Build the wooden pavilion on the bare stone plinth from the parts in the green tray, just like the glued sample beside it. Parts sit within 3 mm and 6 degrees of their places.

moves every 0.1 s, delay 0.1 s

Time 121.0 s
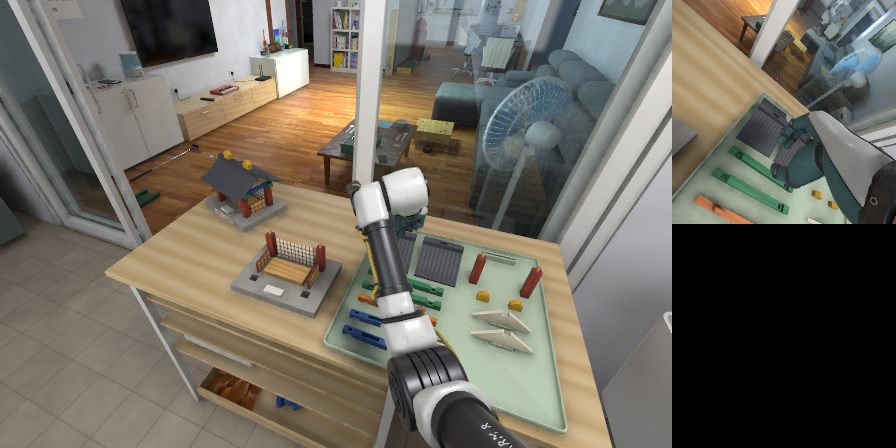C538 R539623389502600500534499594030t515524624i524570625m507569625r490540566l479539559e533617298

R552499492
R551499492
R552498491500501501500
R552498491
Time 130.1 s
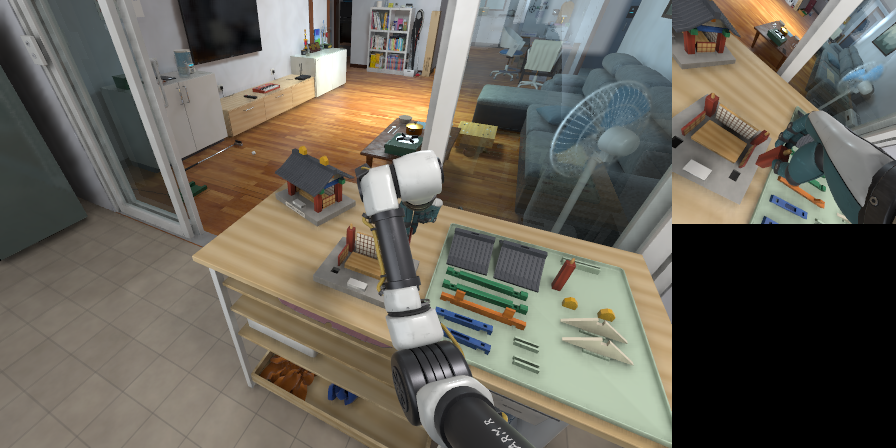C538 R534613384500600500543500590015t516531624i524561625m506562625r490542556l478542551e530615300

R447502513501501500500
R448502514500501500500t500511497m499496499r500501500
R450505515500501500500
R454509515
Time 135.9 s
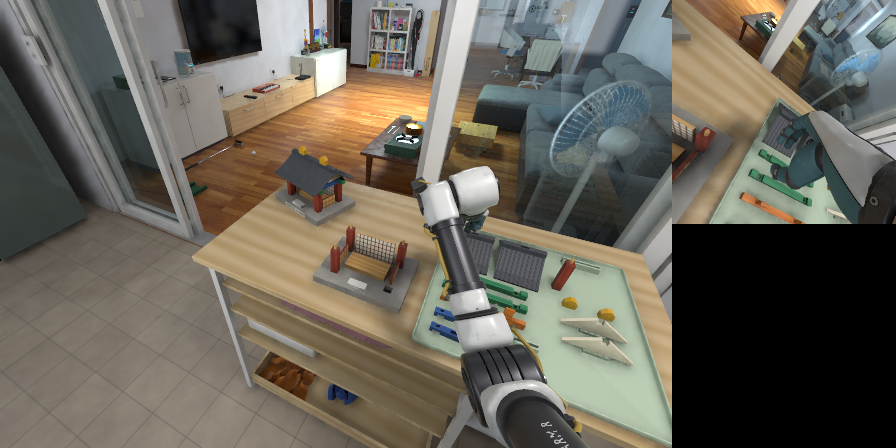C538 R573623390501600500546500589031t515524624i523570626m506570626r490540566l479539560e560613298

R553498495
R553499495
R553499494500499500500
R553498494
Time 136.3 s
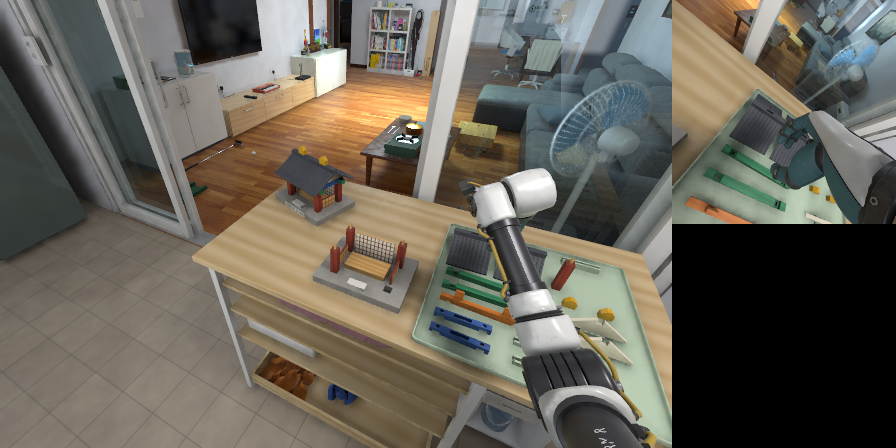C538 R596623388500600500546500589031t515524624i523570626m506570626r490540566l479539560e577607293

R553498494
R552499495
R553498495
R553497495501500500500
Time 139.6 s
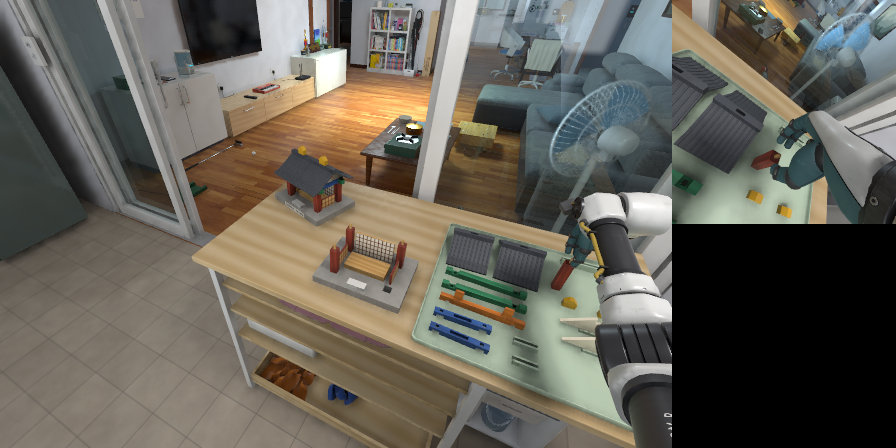C538 R641634385500600500544500590030t515524624i523568626m506570625r490540566l479539560e589592294

R499515498t500504499i500497499m500498499
R498510498t500502500i500496500m500496500l500500501
R498505497t500503500i500495500m500495500
R499501497i500496500
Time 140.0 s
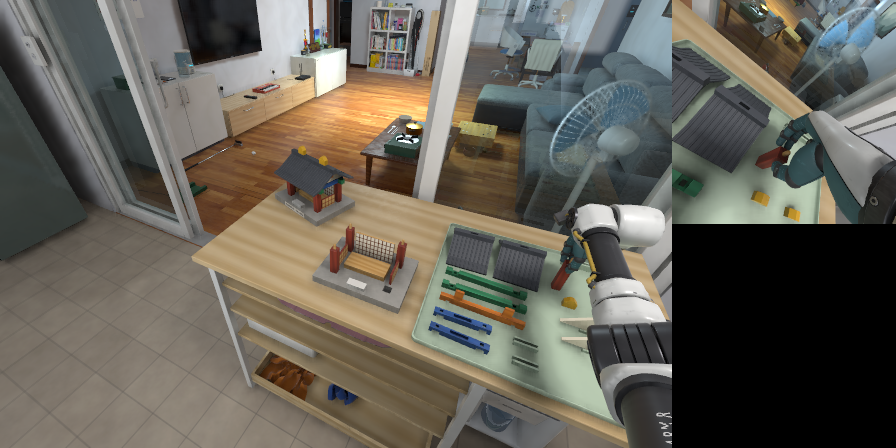C538 R641639385500600500544500590022t515528624i524564625m506565625r490540566l479539560e588593294

Rt500503500i500495500m500496500
Rt500503500i500495500m500495500
Rt500499500i500497500
Rt500501500i500499500m500500499
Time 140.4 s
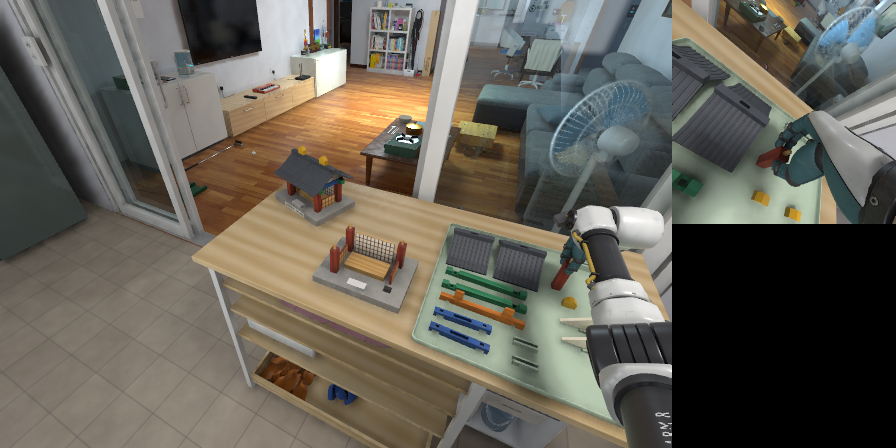C538 R642640385500600500544500590017t515529624i524561626m506562626r490540566l479539560e588593295

Rt500506499i500498499m500499499r500501499l500500499
Rt501512497i499496498m500498498r500500497l501500497
R498497497t501512497i499495498m500496499
R498491497t501512497i499494498m500495498r500500497
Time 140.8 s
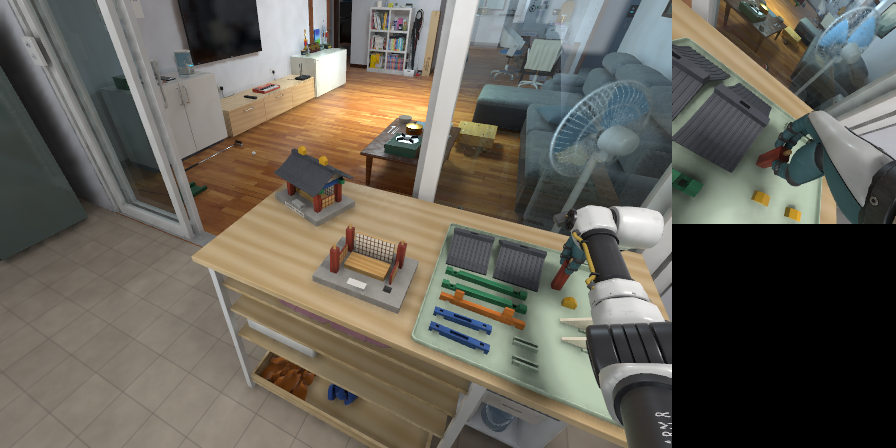C538 R641640385500600500544500590016t515530624i524560625m506562625r490540564l479539558e588593295

R498483497t501511497r500500497l501500497
R496471497
R492462495r500500497
R481464492m500495498r500500497l500500498
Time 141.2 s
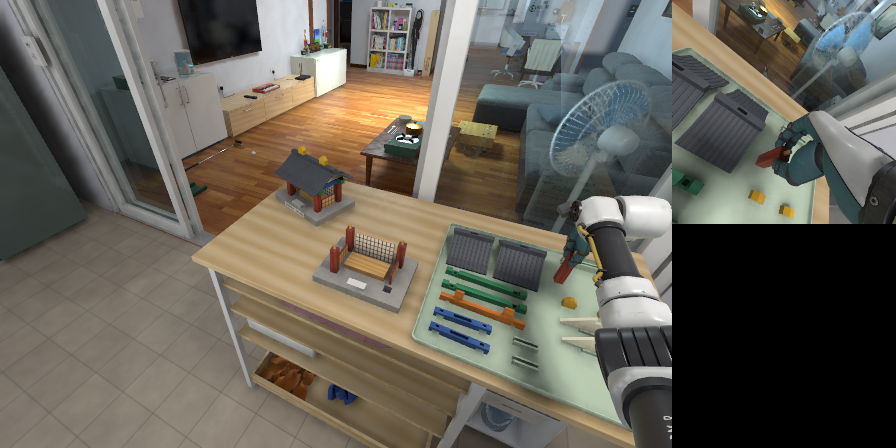C538 R640631385500600500544500590015t515530624i524560625m506562625r491540561l480539555e590593293

R469471489
R458480487r499501498l500500498
R450487486
R446491486
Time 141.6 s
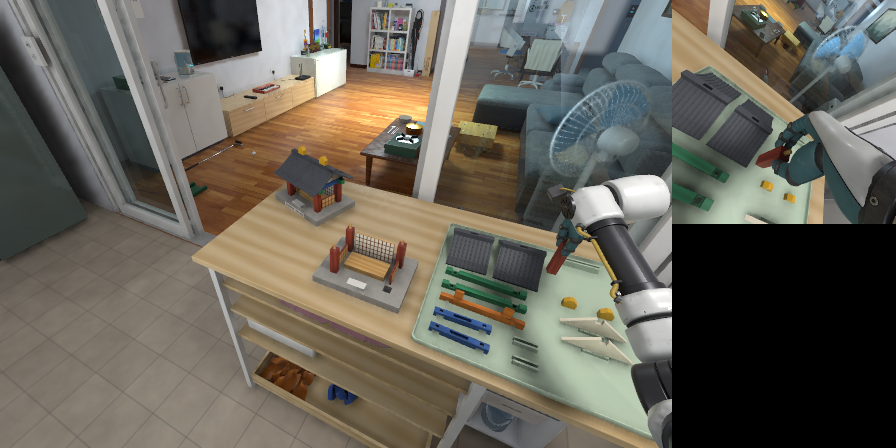C538 R627621381501600500545499590015t515530624i524560625m507562625r490540558l479539553e597594284

R444491487r500501499l500501499
R445491489
R445491490
R444491492t502511497r500501499l500501499
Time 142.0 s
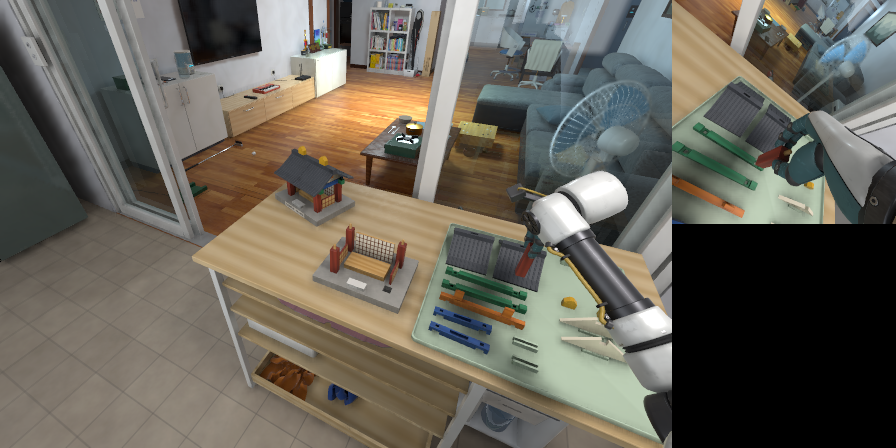C538 R601618375501600500545499590015t515530624i524560625m507561625r490541557l479540552e597600278

R445491494
R444491496
R444491498r499501499l500501499
R443491500
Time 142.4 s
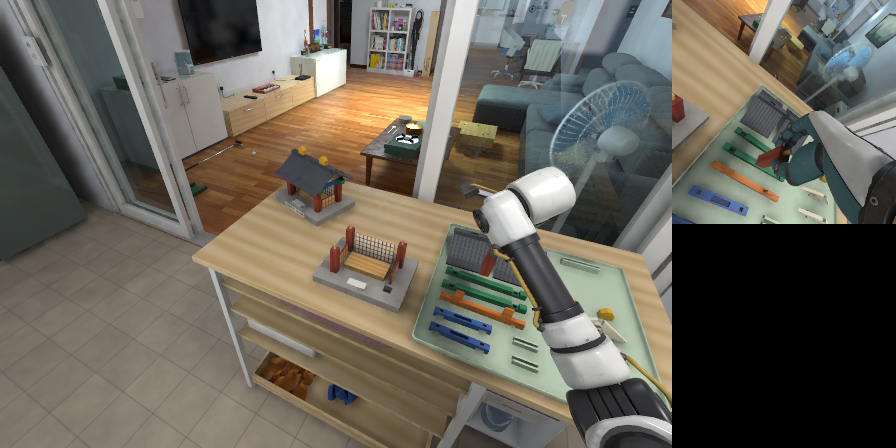C538 R577614374500600501545500590015t516530624i524560625m507561625r490542556l478541551e578613287

R444491501
R445491502
R446491503
R447493505
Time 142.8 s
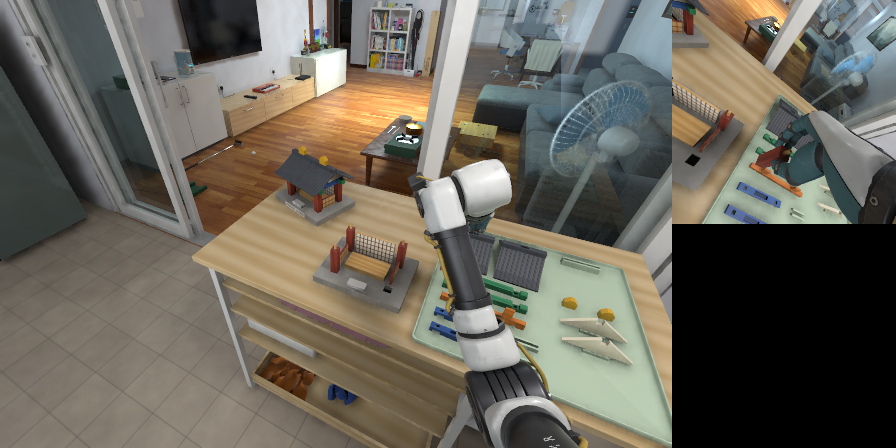C538 R554611375500600500545500590015t516530624i524560625m507561625r490542556l478542551e548618296

R448496506500501500500
R454506506
R463517505
R475526503
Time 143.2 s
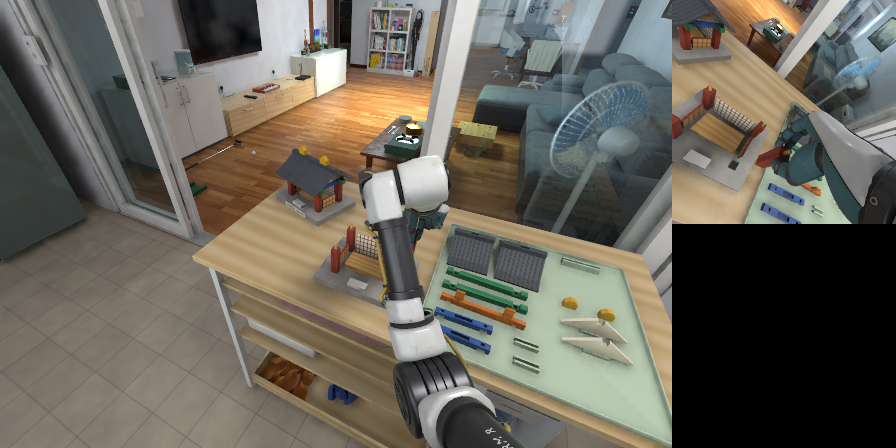C538 R535614378500600500545500589015t516530624i524560625m507561625r490542556l478542551e528618296

R484529501
R491530500
R494528500
R497523499
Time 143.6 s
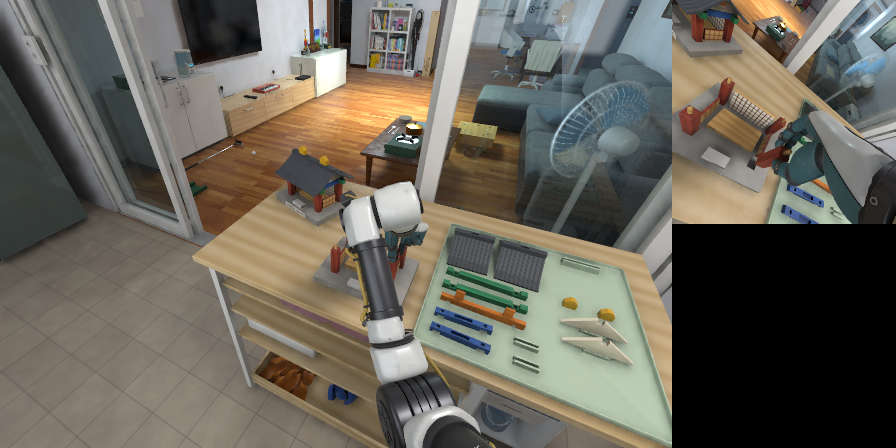C538 R530627379500600500545500589015t516530624i524560625m507561625r490542556l478542551e524623291

R498518499
R499510499
hold
hold
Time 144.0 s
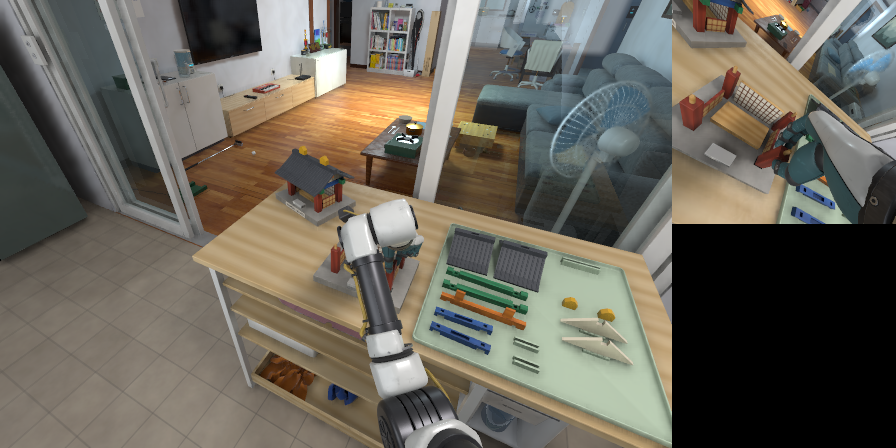C538 R530633379500600500545500589015t516530624i524560625m507561625r490542556l478542551e525625288

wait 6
R500498499
R500499500
hold
hold
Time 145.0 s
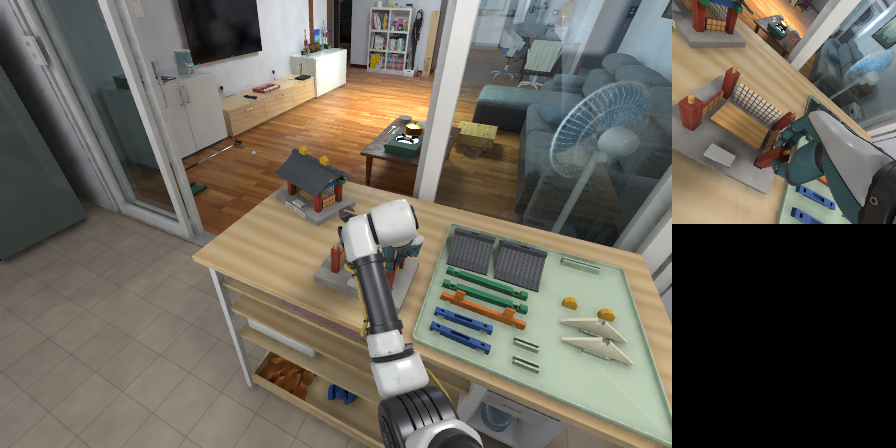C538 R530633379500600500545500589015t516530624i524560625m507561625r490542556l478542551e525625288

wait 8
R499499499499500499500
R499501499
R499502499500500499500
R499503499
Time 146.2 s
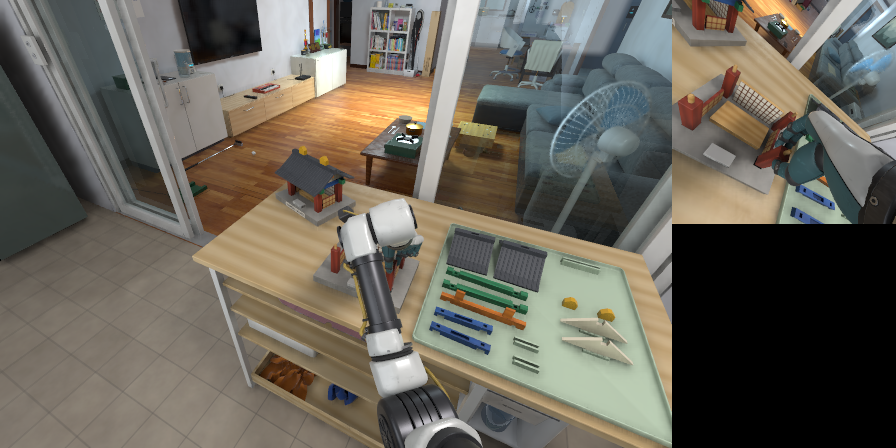C538 R530633379501600499545501589015t516530624i524560625m507561625r490542556l478542551e525625289

R499503499
R500504499
R500504498
R500504498
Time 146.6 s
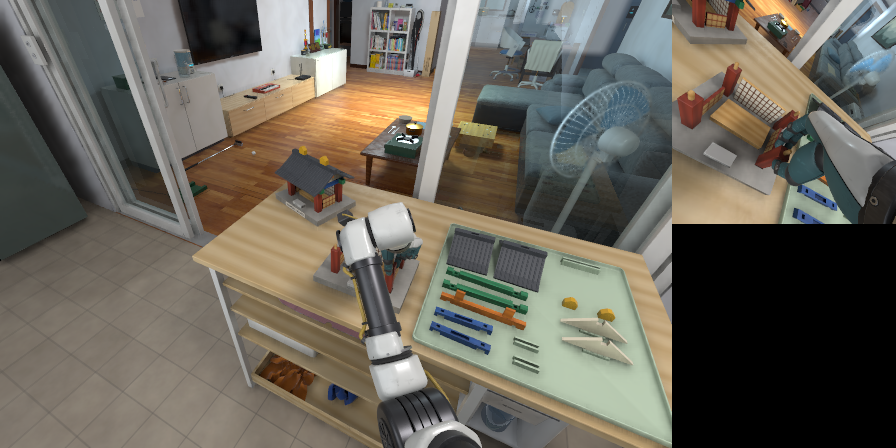C538 R530636379501600499545500589015t516530624i524560625m507561625r490542556l478542551e525625288

R499504499
R499504499
R499502499
hold
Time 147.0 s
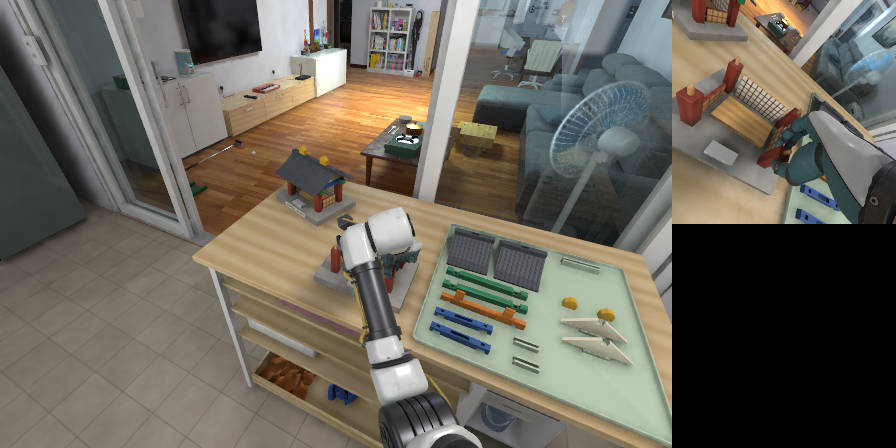C538 R530638379501600499545500589015t516530624i524560625m507561625r490542556l478542551e525626287

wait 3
Rt501507498i499496499m500497499
R499498499t500501500i500499500m500499500
Rt500498500i500502500m500502500
R499497499t500496500i500504500m500504500
R500492498t500495500i500508500m500507500r500499502l500499501
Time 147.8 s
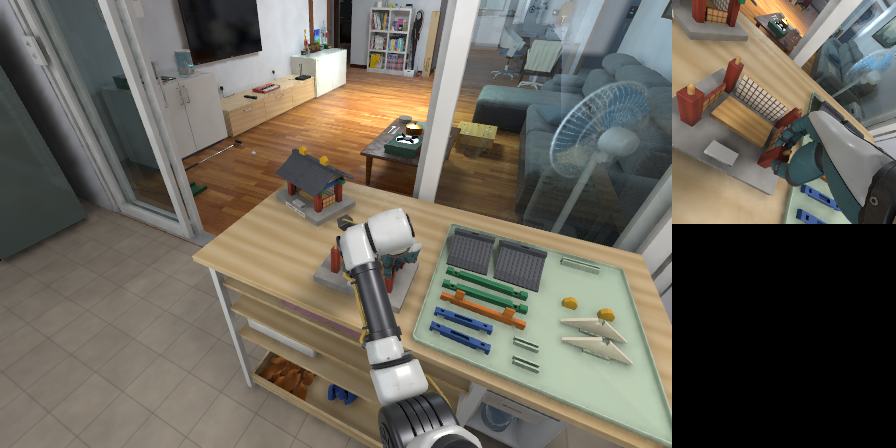C538 R530638379501600499545500589018t516529624i524561626m507562625r490542556l478542551e525626287

R500484498t500495500r501497503
R500472499t500498500r500498506l501498505
R503465499r500499504l501499503
R518473498r500500503l501499506
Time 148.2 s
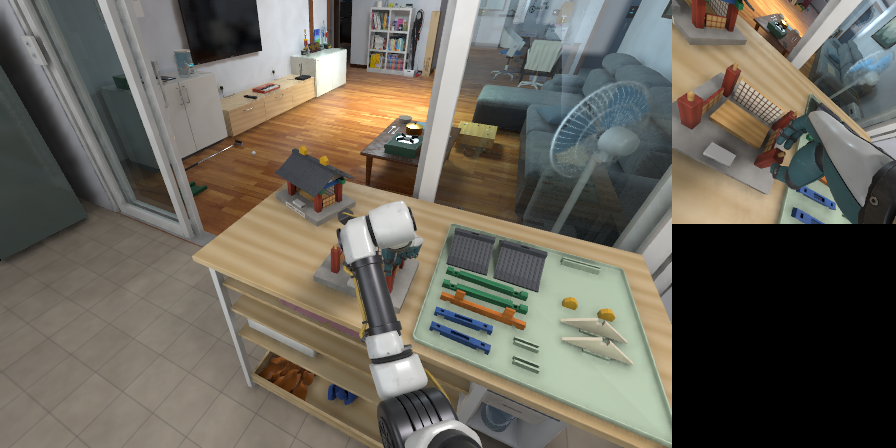C538 R530632379501600499545500589029t515524624i524569626m507569625r490540559l478541552e524624289

R535489497r500501504
R546504496l500499504
R549512496r500501503l500500502
R549516496r500500502
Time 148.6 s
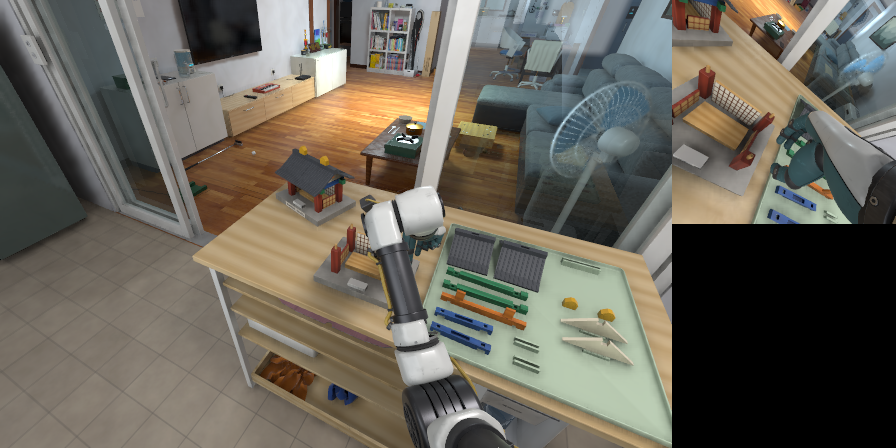C538 R543627378501600499545500589029t515524624i524569626m507569625r490541564l478539558e537624291

R549516496501500501500
R549516496
R549516496
R550517496
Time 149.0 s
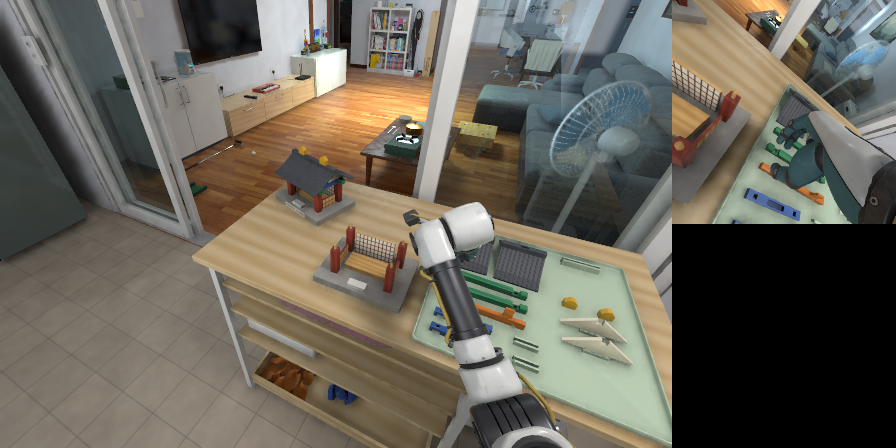C538 R567636377500600500545500589029t515524624i524569626m507569625r490541566l478539559e565624283

R548517496
R542520497500499500500
R533522497
R518519498
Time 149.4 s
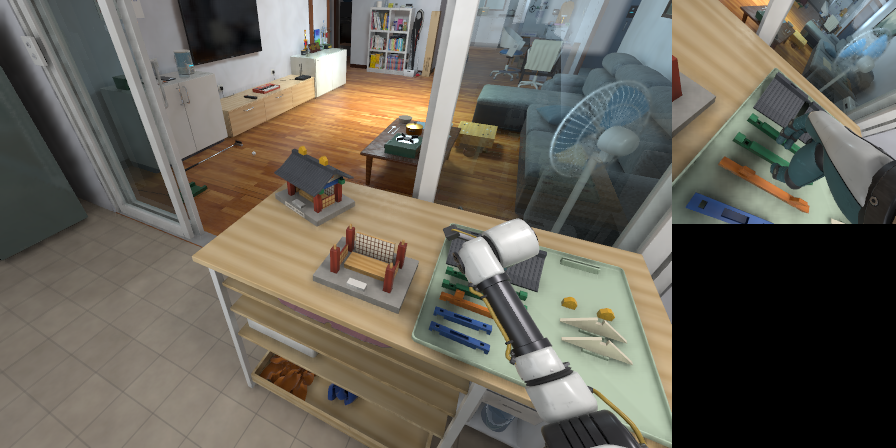C538 R586645376500600499544501590029t515524624i524569626m507569625r490541566l478539559e581619276

R506514499
R500507499
hold
hold
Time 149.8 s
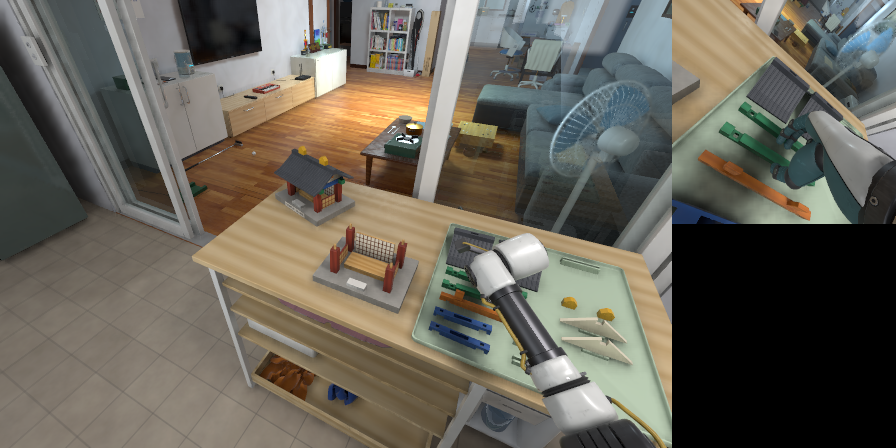C538 R590650376500600500544501590029t515524624i524569626m507569625r490541566l478539559e582620275

hold
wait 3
R499503499t500502500i499498500m499499500
R499509499t500506499i499496499m499497499r500500499l501500499
R499511499t500501500i500498500m500499500r500499500l501500500
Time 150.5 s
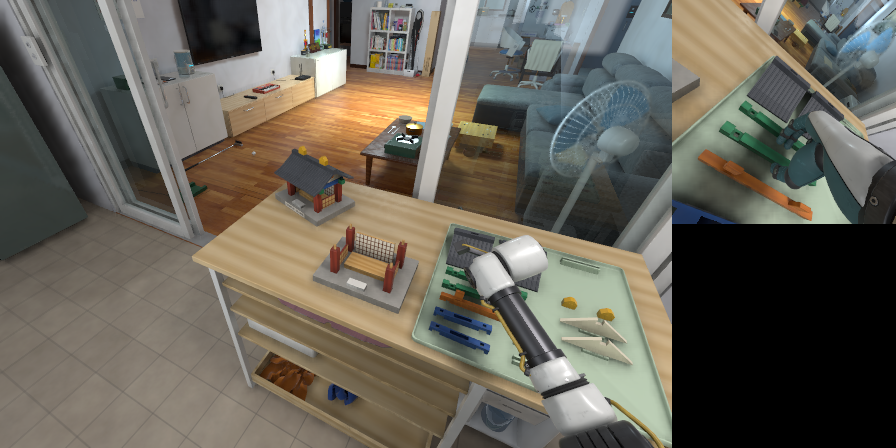C538 R590653376500600500544500590026t516526624i523567625m506568625r490541566l478539559e581620275

R499509499t500505499i500497499m500497499r500500499l501500499
R499506499t499502501i500496501m500496501r500500501l500500501
R500502499i500496500
Rt500502501i500496501m500496501
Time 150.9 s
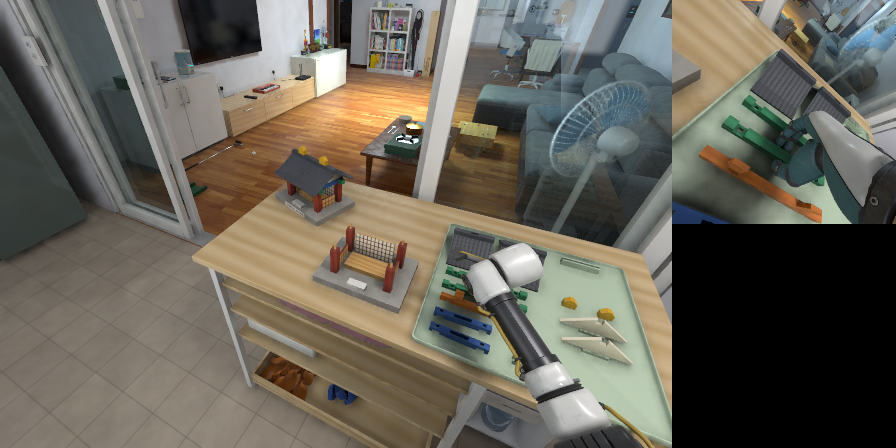C538 R590656376500600500544500590020t515529624i523564626m506565625r490540566l479539559e580621274

R499498499t500504500i500494500m500495500
Rt500505500i500494500m500495500
Rt500505500i500493500m500495500
Rt500502499i500497499m500499499
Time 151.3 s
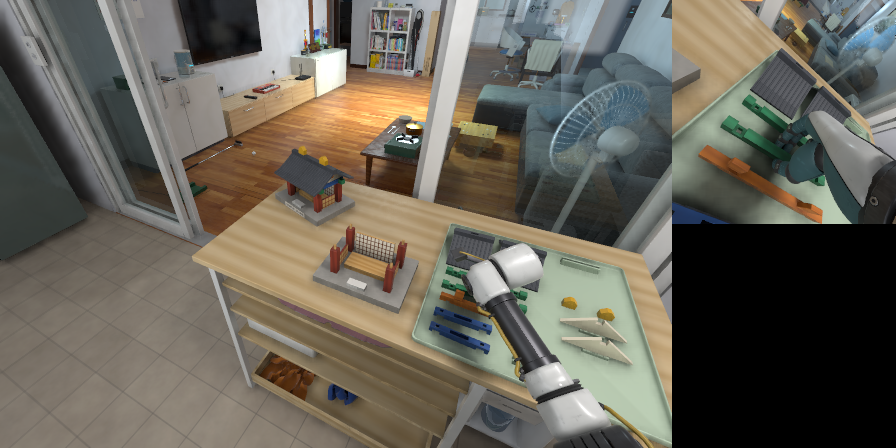C538 R590656376500600500544500590013t515531625i524559626m506560626r490540566l479539560e580621274

Rt501508497i499495498m500497498r500500499l500500499
R499498499t501514495i499494497m500495497r500500497l500500497
R499492499t502517495i498493497m500494497l501500497
R499484499t502515495r500500497
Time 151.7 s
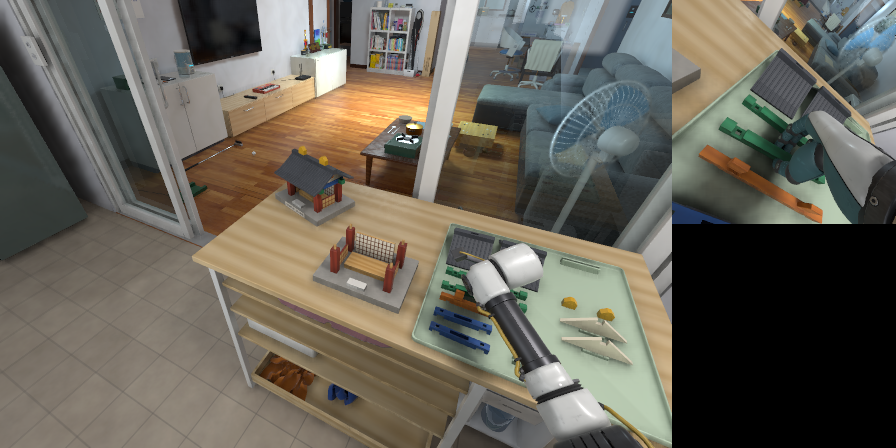C538 R589656376500600500544500590011t515532624i524558626m506559625r490540564l478539558e580621274

R499472500i498492497m499493497r500500497l501501498
R498463502l500500498
R494456505r500500497l500500498
R490455508r500500497l500500498
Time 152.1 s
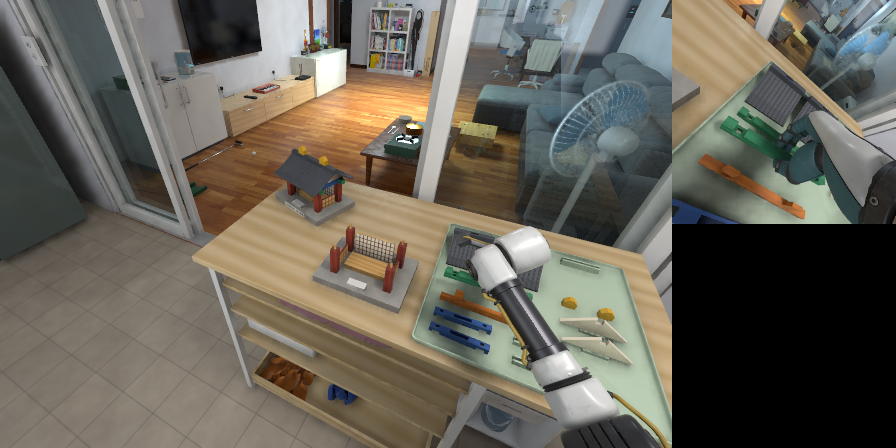C538 R589644377500600500544500590011t515533624i523559626m506559625r490540561l479540555e582619276

R483459515
R476465522r500501497l500501498
R468475529500501500500
R463485532
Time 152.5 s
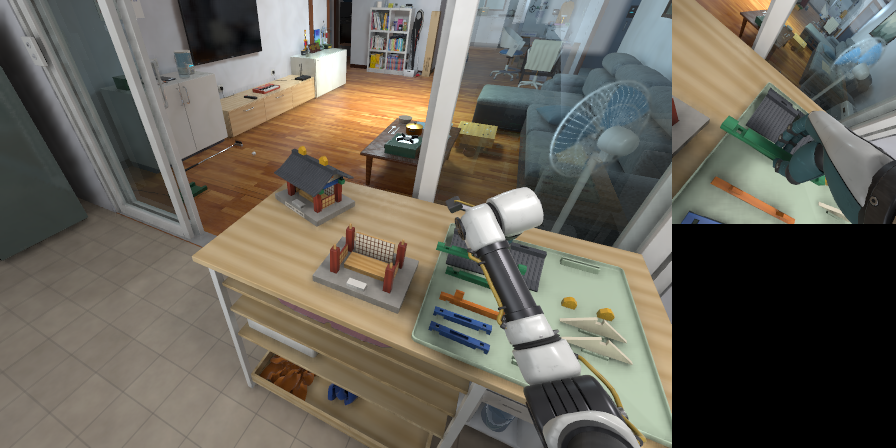C538 R581628385500600500545500590011t515533624i523559626m506559625r490541558l479540553e574615288

R458490531r500501499l500501498
R456491528
R454491524
R452491521r499501499
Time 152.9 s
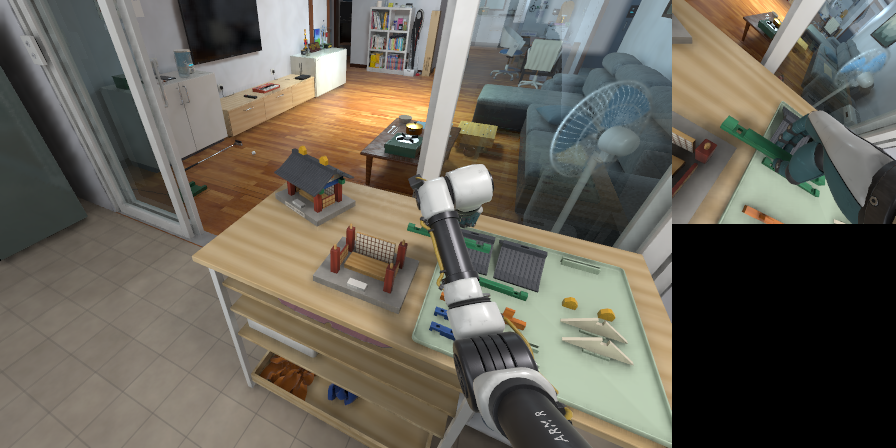C538 R564625398500600499545501589011t515533624i523559626m506559625r490542557l478542551e552611302

R450492517
R449492514
R448492512
R450493510
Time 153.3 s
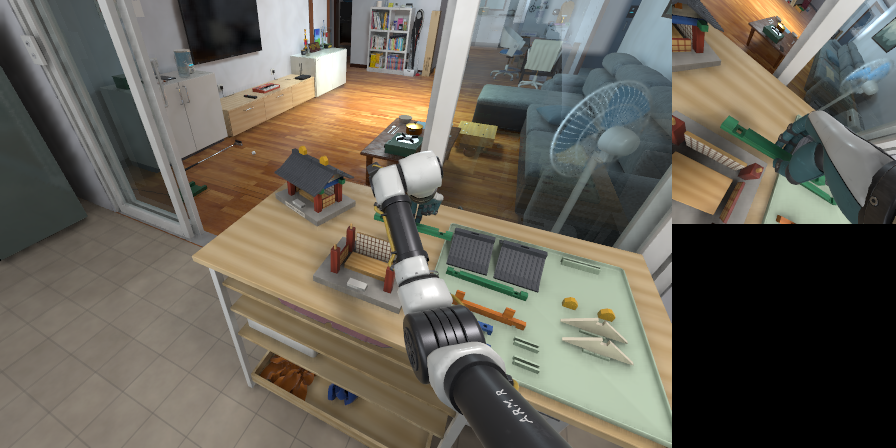C538 R540622406500600499545500589011t515533624i523559626m506559625r490542556l478542551e530602309

R454499507501500500500
R462505504
R477510501
R492510500
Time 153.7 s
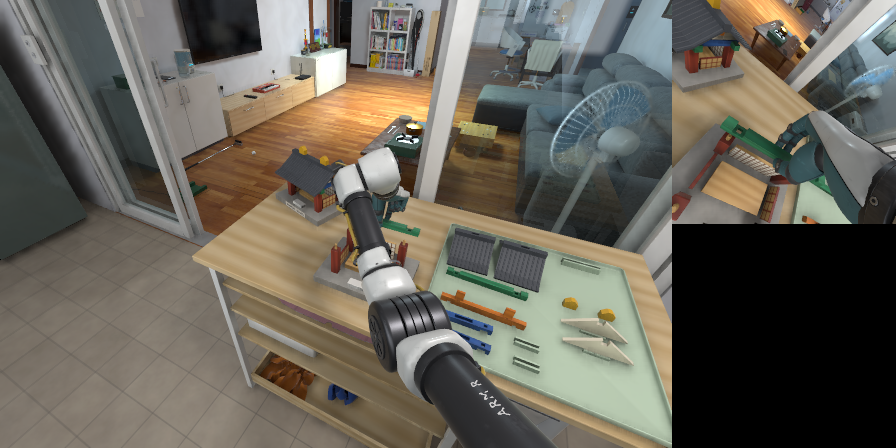C538 R525624409500600500545500589011t515533624i523559626m506559625r490542556l478542551e520598310

R499507498
hold
hold
hold
hold
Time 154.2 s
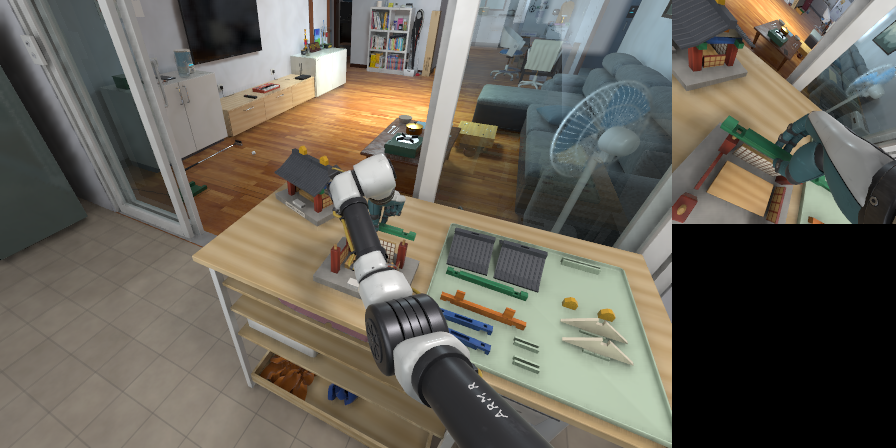C538 R524626409500600500545500589011t515533624i523559626m506559625r490542556l478542551e520599309

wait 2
R500499499501500500500
R499500498503501499500
R499501498503501499500
R499502498
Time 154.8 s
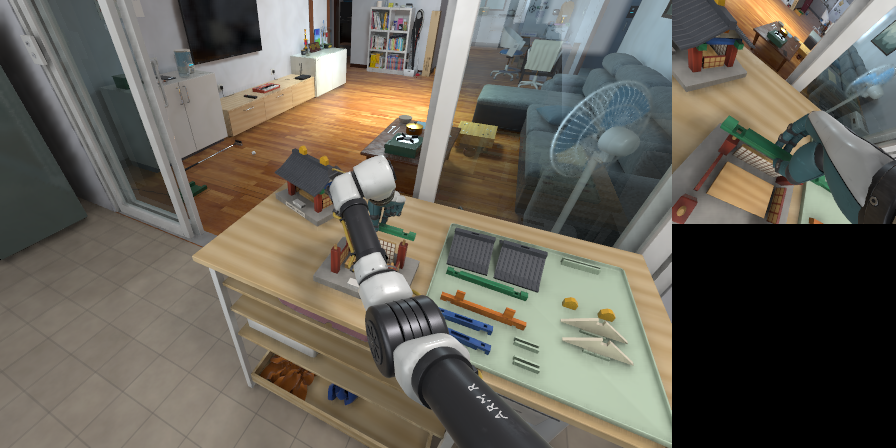C538 R524626409500600502546498589011t515533624i523559626m506559625r490542556l478542551e520600308

R500502499
R500503499
R499504498
R499504498
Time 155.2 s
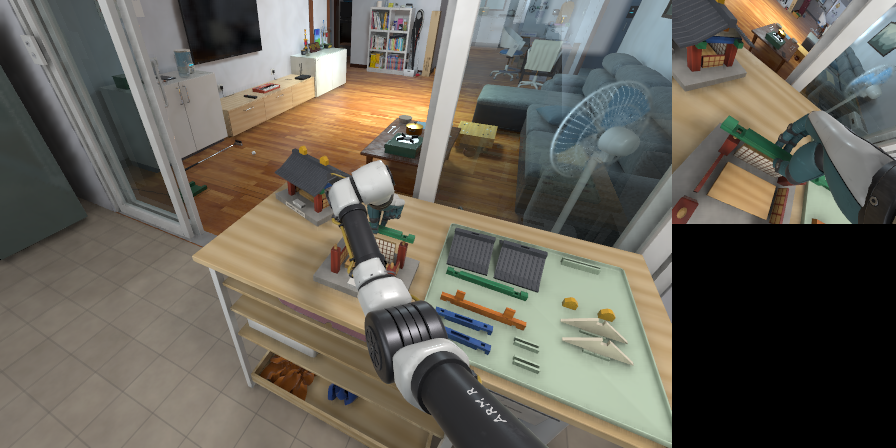C538 R524629409501600503546497589011t515533624i523559626m506559625r490542556l478542551e520602308

R499503498
R499503499
R499504499
R500504499
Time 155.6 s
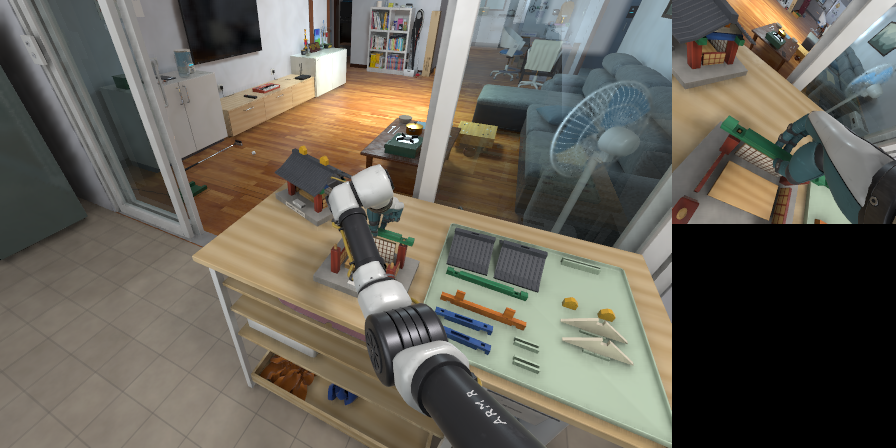C538 R524631409501600503546497589011t515533624i523559626m506559625r490542556l478542551e520602307

R500503498
hold
hold
hold
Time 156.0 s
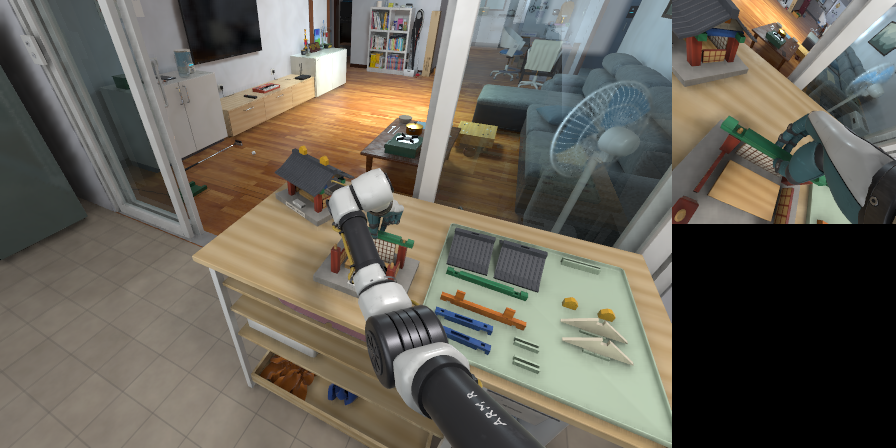C538 R524632409501600503546497589011t515533624i523558626m506559625r490542556l478542551e520603307

hold
R499498499t501510497i499494498m500496498
Rt500503499i500498499m500499499
Rt500499500i500501500m500501500
R499496498t500497500i500504500m500503500
R499491499t500495500i500507500m500506500
R500484499t500494500i500508500m500507500r500498503l500499501
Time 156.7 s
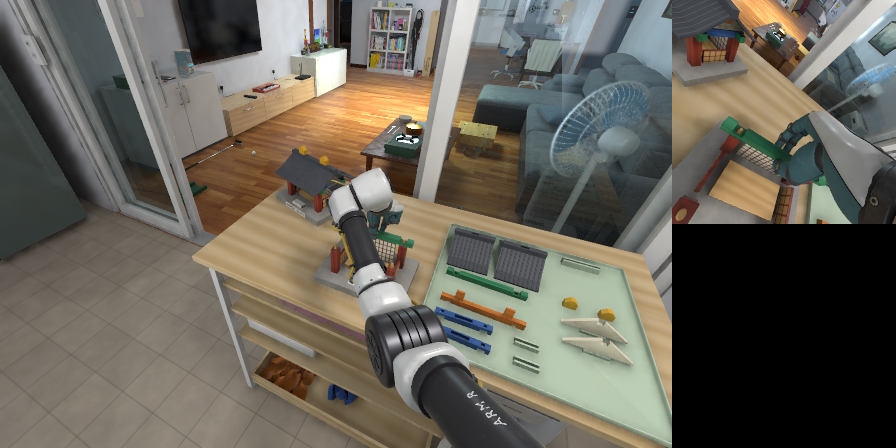C538 R524632409501600503546497589016t515530624i523561626m506561625r490542556l478542551e520603307

R505473497t500497500i500505500m500505500r500498506l501498505
R513466494r500499505l500498504
R527473491r500500503l501498504
R541489486499501500500r500500502l500499505
